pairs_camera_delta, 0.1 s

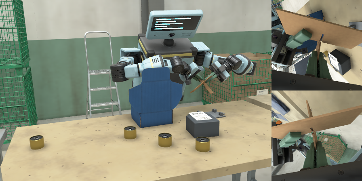R 372 -66 1540, 73 35 59, -65 62 44, 2. L 398 -58 1490, -82 51 -26, 57 78 -25, 3. Base. Camera 501, -3 -97 -24

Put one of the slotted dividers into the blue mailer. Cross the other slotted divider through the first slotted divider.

R: position x=-2 y=+0 z=-3 grip=-2 | L: position x=+2 y=+0 z=+3 grip=-3 | base forward=+0 left=+0 turn_left=+0.0
